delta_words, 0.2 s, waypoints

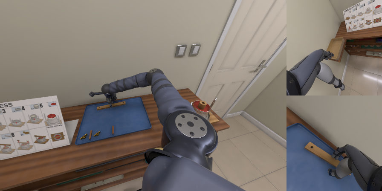R -265 549 569, 2 100 -9, -29 9 95, 40, tips 15 19 125, 24 74 125, 6 74 125, -10 40 66, -21 39 60. L -463 207 -343, 0 100 0, 85 0 -52, 96, tips 15 12 123, 21 -106 124, 4 -106 125, -13 -107 122, -28 -104 102. Base. Head -59 39. Camera 1442, 0 63 78, 100 0 0

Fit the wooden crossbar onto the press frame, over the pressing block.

R left 7 down 2 away 19 tipaway 5 tipleft 2 close 1t500500500i500500500m500500500r500500500l500500500 L right 0 B501500500 E503500
